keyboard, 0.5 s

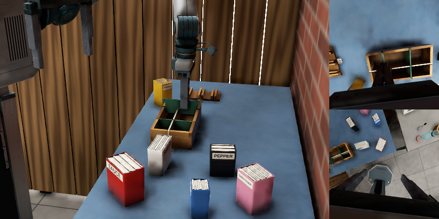R -231 280 955, 0 100 0, -65 0 -76, 128. L 66 555 1318, -1 100 1, -20 0 -98, 3. Base. Camera 627, 0 40 92, 100 0 0

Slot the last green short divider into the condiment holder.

L> f22 x3
